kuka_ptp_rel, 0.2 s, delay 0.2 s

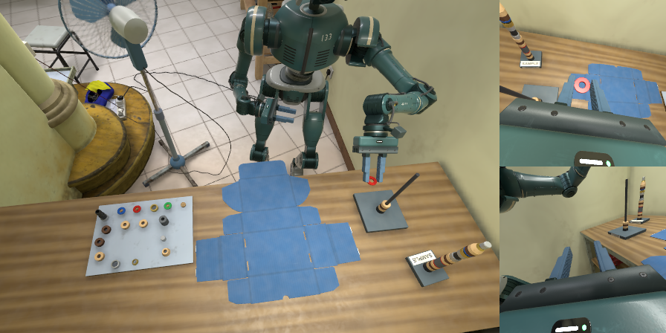R joints -12 13 -8 128 -87 70 -65, 303 -17 163, 11 99 1, 99 -11 1, 42. L joints 81 38 -62 93 41 -85 -125, 647 222 303, 76 12 -64, 16 -99 1, 29. Torso joints 382. Base. Camera 1092 -82 967, -54 -7 -84, -16 99 1

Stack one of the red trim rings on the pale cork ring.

R: PTP_REL {A1 0.03, A2 0.01, A3 0.04, A4 -0.07, A5 0.07, A6 0.02, A7 -0.02}
L: PTP_REL {A1 0.01, A2 -0.08, A3 -0.03, A4 -0.10, A5 -0.02, A6 0.01, A7 -0.02}
L: GRIP(22.3)
SET_base({forward -1.7, left 2.9, turn_left 0.72})
